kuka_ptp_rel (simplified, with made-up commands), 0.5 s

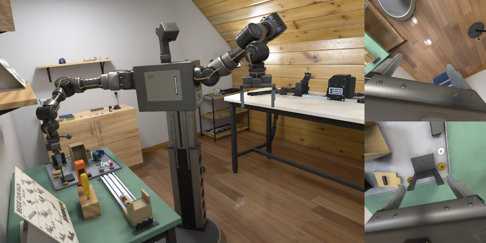R joints 96 74 -124 92 -62 1 146, 401 -586 985, 0 0 -100, 62 78 0, 104. L joints -4 123 9 119 -75 30 128, 353 513 1282, 0 0 -100, 0 100 0, 110. Torso joints 899. Base. Camera 1433 560 1527, -91 -33 -27, -31 95 -9

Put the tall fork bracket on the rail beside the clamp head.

R: PTP_REL {A1 -8.17, A2 -1.47, A3 3.94, A4 -2.61, A5 3.88, A6 -1.32, A7 -0.67}
